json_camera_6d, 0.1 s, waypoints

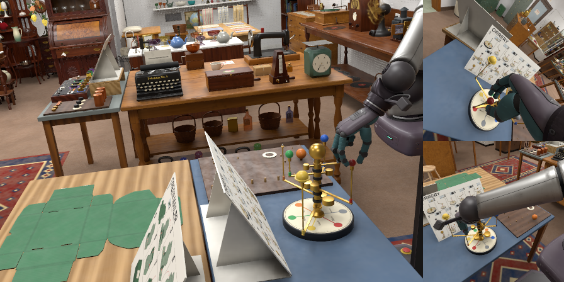R 369 49 1140, 9 93 37, -100 10 0, 22, tips 15 28 124, 24 65 125, 7 65 126, -10 41 66, -21 39 59. Base. Camera 736, -9 -93 -36
{"arm": {"position": [0.369, 0.049, 1.140], "rotation": [0.037, 0.364, -0.931, -0.995, 0.097, -0.001], "gripper": 0.022, "thumb": [0.015, 0.028, 0.124], "index": [0.024, 0.065, 0.125], "middle": [0.007, 0.065, 0.126], "ring": [-0.010, 0.041, 0.066], "little": [-0.021, 0.039, 0.059]}, "base": [0.000, 0.000, 0.000]}

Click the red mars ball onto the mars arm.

{"arm": {"position": [0.369, 0.049, 1.140], "rotation": [0.037, 0.369, -0.929, -0.995, 0.096, -0.002], "gripper": 0.011, "thumb": [0.015, 0.034, 0.124], "index": [0.024, 0.059, 0.125], "middle": [0.007, 0.057, 0.125], "ring": [-0.010, 0.041, 0.066], "little": [-0.021, 0.039, 0.059]}, "base": [0.000, 0.000, 0.000]}
